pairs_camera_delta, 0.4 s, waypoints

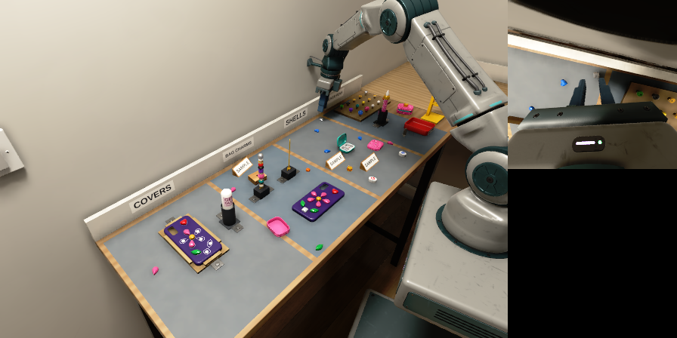R 253 -231 1190, -6 76 64, 48 -54 69, 24. Base. Camera 611, -4 -79 -61

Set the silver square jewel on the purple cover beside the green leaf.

position x=+7 y=+13 z=+18 rotation rx=-0.1 ry=+0.9 rz=+0.5 | base forward=+0 left=+0 turn_left=+0.0
